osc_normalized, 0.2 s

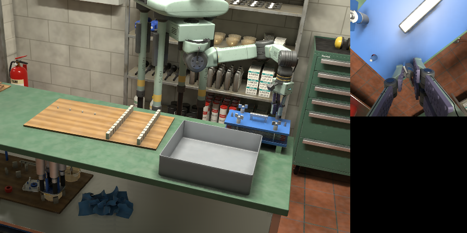R 686 186 145, 0 0 -100, -99 -10 0, 16. Base. Camera 1988 -1042 870, -80 43 -42, 45 89 7

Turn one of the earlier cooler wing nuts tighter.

[-0.013, 0.002, 0.000, -0.004, -0.008, -0.585, 0.78, 0.000, 0.000, 0.000]
